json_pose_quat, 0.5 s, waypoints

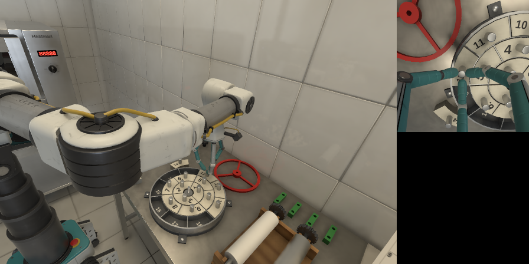R 467 -545 71, 1 2 -100, -97 25 -1, 12, tips 0 -15 199, 11 5 199, -10 4 200. Base. Camera 6 -819 543, 70 50 -51, 61 -79 7
{"arm": {"position": [0.467, -0.545, 0.071], "rotation": [0.013, -0.611, 0.792, 0.005], "gripper": 0.012, "thumb": [0.000, -0.015, 0.199], "index": [0.011, 0.005, 0.199], "middle": [-0.010, 0.004, 0.200]}, "base": [0.000, 0.000, 0.000]}

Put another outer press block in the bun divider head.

{"arm": {"position": [0.527, -0.364, 0.093], "rotation": [0.007, -0.557, 0.830, 0.003], "gripper": 0.032, "thumb": [0.000, -0.023, 0.199], "index": [0.019, 0.011, 0.199], "middle": [-0.019, 0.011, 0.200]}}
